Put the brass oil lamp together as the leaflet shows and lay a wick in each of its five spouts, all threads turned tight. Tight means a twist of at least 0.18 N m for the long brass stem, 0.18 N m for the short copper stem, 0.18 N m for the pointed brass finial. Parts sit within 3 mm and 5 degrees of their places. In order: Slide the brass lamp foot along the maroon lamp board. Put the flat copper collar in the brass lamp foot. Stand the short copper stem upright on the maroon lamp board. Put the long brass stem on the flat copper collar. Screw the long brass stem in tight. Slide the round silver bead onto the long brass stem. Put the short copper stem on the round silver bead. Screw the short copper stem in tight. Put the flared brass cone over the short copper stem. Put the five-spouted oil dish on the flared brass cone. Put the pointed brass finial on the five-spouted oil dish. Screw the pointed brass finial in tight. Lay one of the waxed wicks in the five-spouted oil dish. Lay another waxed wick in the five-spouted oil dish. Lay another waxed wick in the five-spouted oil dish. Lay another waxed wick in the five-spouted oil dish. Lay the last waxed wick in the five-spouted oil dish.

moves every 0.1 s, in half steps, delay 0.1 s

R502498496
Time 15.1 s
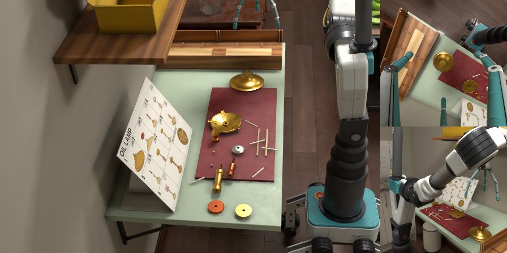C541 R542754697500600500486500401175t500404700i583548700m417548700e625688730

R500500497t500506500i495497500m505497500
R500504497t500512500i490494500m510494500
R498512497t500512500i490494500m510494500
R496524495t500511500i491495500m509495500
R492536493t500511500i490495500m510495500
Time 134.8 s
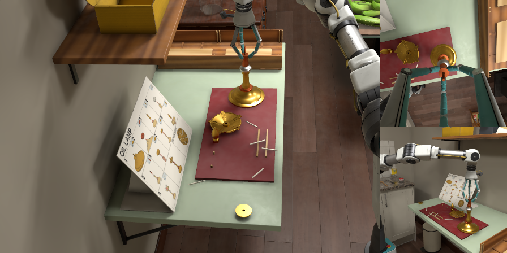C541 R528774668500600501589500546022t500483698i515508698m485509699e595698605

R503498495498638501500t500512496m518488492e490506497
R503498495500638500500
R503498495500638500500
R503498495501636502500
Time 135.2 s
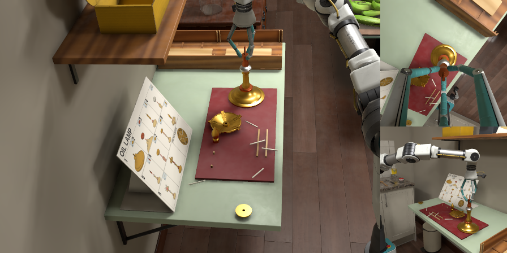C541 R528775668500600501594500466022t500482698i515508698m485509699e594697604

R503498495500636503500
R503498495500636503500
R503498495500638503500
R503498495500638503500
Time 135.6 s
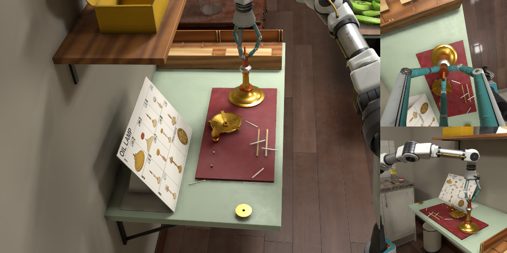C541 R528775668500600501540501408022t500482698i515508698m485509699e594695604

R503498495500638503500
R505498496498638501500t500513496i482492493m516488493e484506500
R503498495498638501500
R503498495498636501500
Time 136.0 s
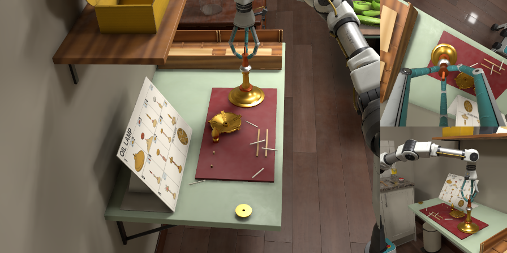C541 R528775668499600501459501409022t500482698i515508698m485509698e593693603

R503498495501636502500
R505498496501636502500
R503498495500638503500
R505498496500638503500
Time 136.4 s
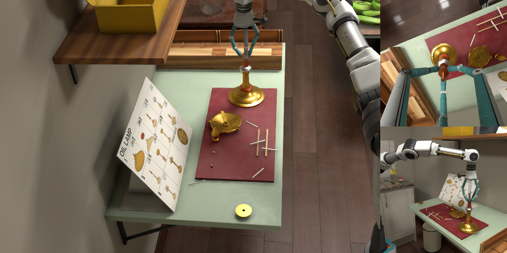C541 R528775668500600502405500467022t500482698i515508698m485508699e592691602

R505498496498634501500
R505498496498618501500
R503498495498596501500
R505498496501562502500
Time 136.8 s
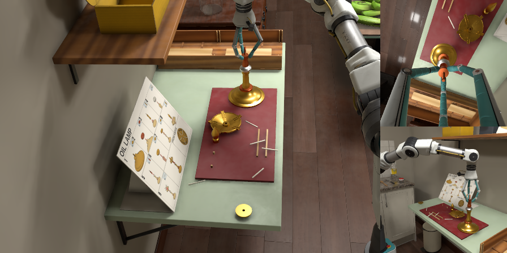C541 R527775668500600501409499542022t500482698i515508698m485508699e591689601

hold
hold
hold
hold
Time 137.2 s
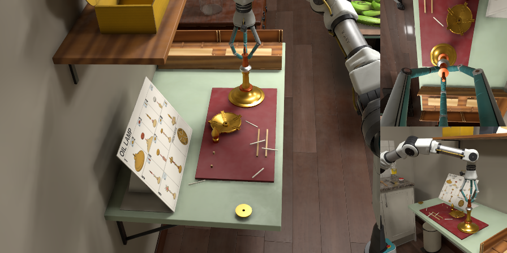C541 R528775668500600502419499559022t500482698i515508698m485508699e591688601

R503498495500498500500t500506498i491495497m509494496
R503498495500492500500t500499500i499500500m500500501
R505498496500474500500i501500500m499500500
R505498496500448500500t500499500i501501500m499501500
R503498495500416500500t500498500i502501500m499501500e500528510
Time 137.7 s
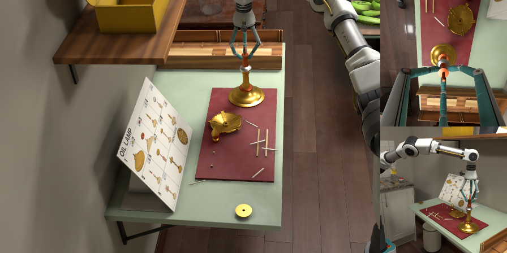C541 R528775668500600501414499552025t500481698i516510698m483509699e591689601

R503498495502388499500t500497500i502501500m498502500
R503496495502372499500m498501500
R503496495502366499500t500499500
R505496493500364497500t500499500i502501500m498501500
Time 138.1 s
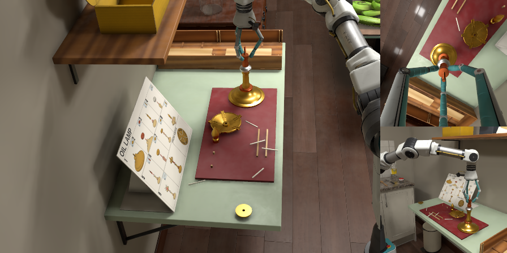C541 R528775668499600502401499488031t500478698i518511698m481510699e593691602

R505498493500364497500t500498501i502501501m498502500
R503496495500364497500i503501501
R503496495502364499500t500498501m499501500
R503496495502364499500
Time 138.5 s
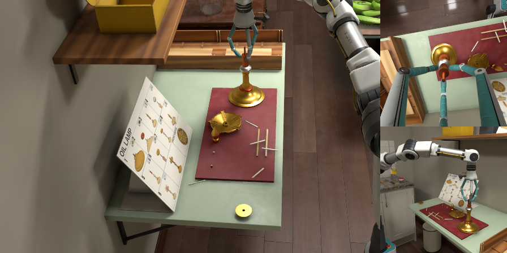C541 R528775668500600501441501420035t500476699i521512699m479512699e593693603

R503496495502364499500
R503496495502364499500
R503496495502364499500
R505496493502364499500
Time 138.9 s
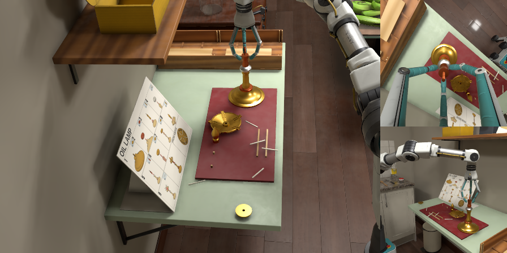C541 R527775668500600501518501402036t500475699i521512699m479512699e594695604

R505496493500364497500
R505498493500364497500
R503498495500364497500
R503496495500364500500
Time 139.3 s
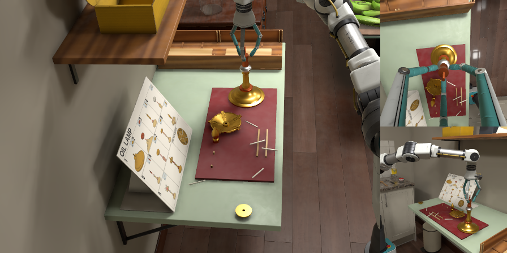C541 R528775668500600501584501446036t500475699i521512699m479512699e594696604

R503496495500364500500
R505496493500364500500
R505496493502364499500
R505496493502364499500
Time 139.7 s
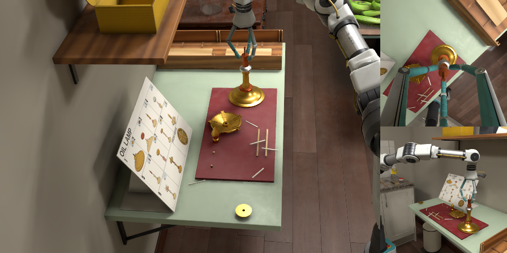C541 R528775668500600501597500525036t500475699i521512699m479512699e595697605

R505496493502364499500e494518505
R505496493502364499500e495522507
R503496495502364499500
R505496496500364497500
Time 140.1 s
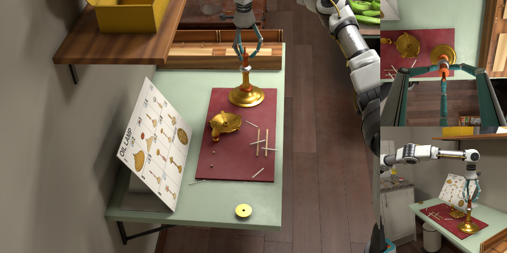C541 R527775668499600502548499588036t500475699i521512699m479512699e596700605

R505498493500366497500
R505498493500382497500
R505498493500404500500
R505496493500440500500
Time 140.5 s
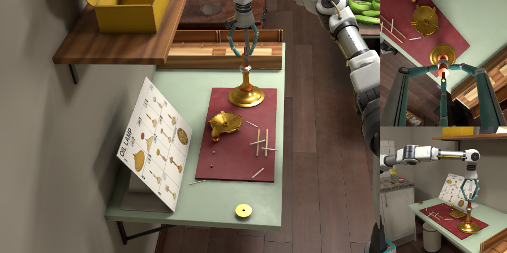C541 R527775668500600501474499597036t500475699i521512699m479512699e595700605

hold
hold
R505496493500498500500
hold
